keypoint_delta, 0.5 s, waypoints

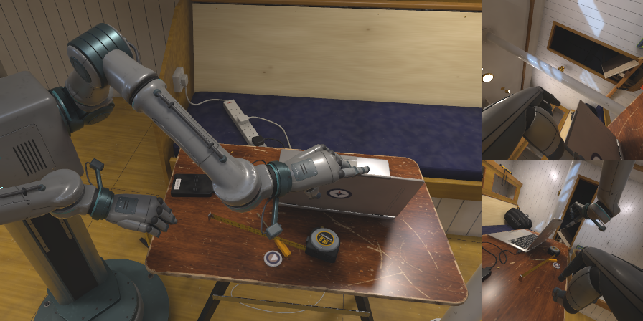R -177 676 539, 39 89 23, 91 -34 -22, 1, tips 15 33 122, 16 62 122, 6 36 87, -8 31 78, -18 32 70. L 183 552 529, 58 68 44, -77 64 0, 63, tips 15 9 122, 16 -102 119, 6 -36 87, -8 -31 78, -19 -32 71. Camera 1552, -1 68 73, 100 2 0

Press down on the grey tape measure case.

R536548528543471529543467510t500500500i500500500m500500500r500499500l500500501 L526620488419499524439583474t500500500i500500500m500501500r500500500l500500500
